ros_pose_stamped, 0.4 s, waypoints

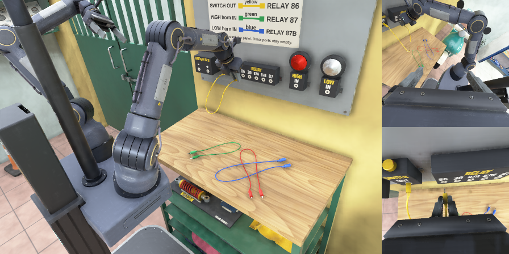R 671 -129 308, 50 0 -86, 0 -100 0, 11. L 296 175 566, 3 -82 -58, -85 -32 41, 110. Base. Camera -221 -779 783, 56 63 -54, 68 -72 -13
right_pose: {position: {x: 0.6715, y: -0.1294, z: 0.3078}, orientation: {x: 0.965, y: 0.002, z: 0.261, w: 0.001}}
right_gripper: {position: 0.0109}
left_pose: {position: {x: 0.2963, y: 0.1749, z: 0.5658}, orientation: {x: 0.778, y: -0.427, z: 0.236, w: 0.396}}
left_gripper: {position: 0.1100}
base: {forward: 0.0000, left: 0.0000, turn_left: 0.000}

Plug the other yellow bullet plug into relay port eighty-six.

right_pose: {position: {x: 0.6746, y: -0.1293, z: 0.3078}, orientation: {x: 0.965, y: 0.002, z: 0.263, w: 0.001}}
right_gripper: {position: 0.0000}
left_pose: {position: {x: 0.2960, y: 0.1746, z: 0.5665}, orientation: {x: 0.778, y: -0.427, z: 0.236, w: 0.395}}
base: {forward: 0.0003, left: 0.0001, turn_left: 0.000}
